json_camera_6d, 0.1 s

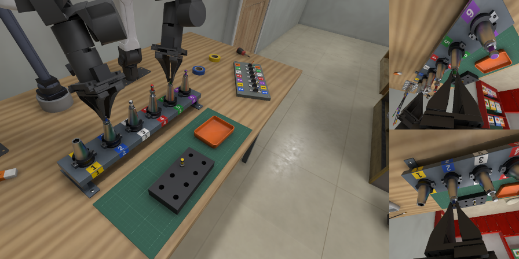R -217 -34 486, 26 85 45, 60 -51 62, 10. L -76 -159 636, -14 94 31, 99 16 -4, 10. Camera 472, 9 -72 -69
{"right": {"position": [-0.217, -0.034, 0.486], "rotation": [-0.759, -0.112, 0.641, 0.598, -0.507, 0.620], "gripper": 0.010}, "left": {"position": [-0.076, -0.159, 0.636], "rotation": [0.087, -0.304, 0.949, 0.986, 0.162, -0.039], "gripper": 0.010}}

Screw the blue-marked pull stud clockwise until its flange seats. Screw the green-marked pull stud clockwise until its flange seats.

{"right": {"position": [-0.216, -0.034, 0.486], "rotation": [-0.538, -0.234, 0.810, 0.828, -0.323, 0.458], "gripper": 0.000}, "left": {"position": [-0.075, -0.159, 0.636], "rotation": [0.373, -0.210, 0.904, 0.883, 0.378, -0.277], "gripper": 0.000}}
